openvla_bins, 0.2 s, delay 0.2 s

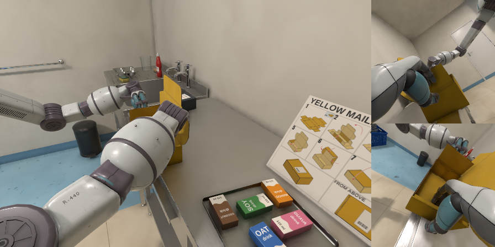R -96 139 816, 3 90 43, -34 -39 85, 62, tips 22 17 153, 30 99 155, 6 99 155. L -204 -39 984, 33 88 -33, -25 42 87, 34, tips 21 -31 153, 30 -85 154, 6 -85 154. Base. Camera 523, -2 -89 -46

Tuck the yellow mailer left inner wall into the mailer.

128 128 128 128 128 128 138 128 128 128 128 128 128 128 128 128 128 128 128 128 128 128 73 128 128 128 128 128 128 128 128 128 128 128 128
